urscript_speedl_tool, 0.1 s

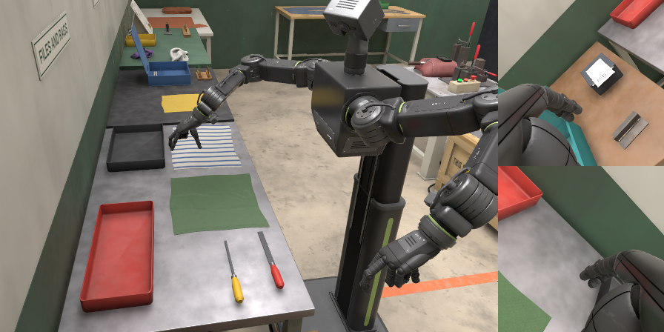R -209 678 1337, -4 100 0, -98 -4 -22, 81, tips 13 -11 103, 20 89 104, 5 90 105, -8 34 56, -18 33 50. L 274 551 561, 0 100 0, 98 0 19, 81, tips 13 11 103, 20 -89 104, 6 -89 105, -8 -33 55, -18 -33 50. Base. Camera 822, 1 49 87, 100 -3 0

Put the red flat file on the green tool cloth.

speedl(in_tool([-0.004, 0.000, 0.002, 0.01, -0.02, 0.00]), a=5) # right
rq_move(0) # right
set_thumb([0.000, 0.000, 0.000]) # right
set_index([0.000, 0.000, 0.000]) # right
set_middle([0.000, 0.000, 0.000]) # right
set_ring([0.000, 0.000, 0.000]) # right
set_little([0.000, 0.000, 0.000]) # right
speedl(in_tool([0.000, 0.000, 0.000, 0.00, 0.00, 0.00]), a=5) # left
rq_move(0) # left
set_thumb([0.000, 0.000, 0.000]) # left
set_index([0.000, 0.000, 0.000]) # left
set_middle([0.000, 0.000, 0.000]) # left
set_ring([0.000, 0.000, 0.000]) # left
set_little([0.000, 0.000, 0.000]) # left
set_base([0.000, 0.000, 0.00])
